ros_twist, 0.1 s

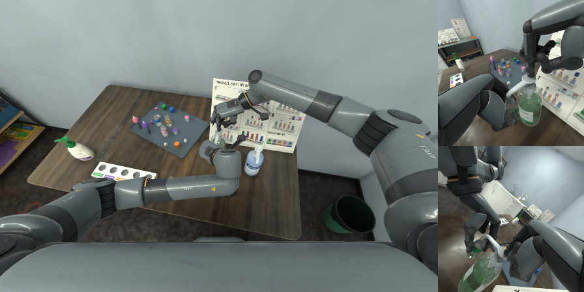R 560 -1 185, -5 31 -95, -17 93 32, 0, tips 24 44 81, 23 47 124, 6 44 75, -13 40 67. L 491 13 123, 40 -22 -89, -50 -86 -2, 21, tips 16 -27 123, 25 -63 125, 6 -65 124, -14 -43 56. Base. Head 0 57. Camera 117 0 727, 55 0 -84, 0 -100 0

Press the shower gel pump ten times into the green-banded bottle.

right_twist: {linear: {x: 0.002, y: 0.004, z: 0.035}, angular: {x: 0.00, y: 0.00, z: 0.00}}
right_gripper: {position: 0.000}
right_thumb: {thumb_x: 0.000, thumb_y: 0.000, thumb_z: 0.000}
right_index: {index_x: 0.000, index_y: 0.000, index_z: 0.000}
right_middle: {middle_x: 0.000, middle_y: 0.000, middle_z: 0.000}
right_ring: {ring_x: 0.000, ring_y: 0.000, ring_z: 0.000}
left_twist: {linear: {x: 0.000, y: 0.000, z: 0.000}, angular: {x: 0.00, y: 0.00, z: 0.00}}
left_gripper: {position: 0.006}
left_thumb: {thumb_x: 0.000, thumb_y: 0.000, thumb_z: 0.000}
left_index: {index_x: 0.000, index_y: 0.000, index_z: 0.000}
left_middle: {middle_x: 0.000, middle_y: 0.000, middle_z: 0.000}
left_ring: {ring_x: 0.000, ring_y: 0.000, ring_z: 0.000}
cmd_vel: {linear: {x: 0.000, y: 0.000}, angular: {z: 0.00}}
head: {pan: 0.00, tilt: 0.00}
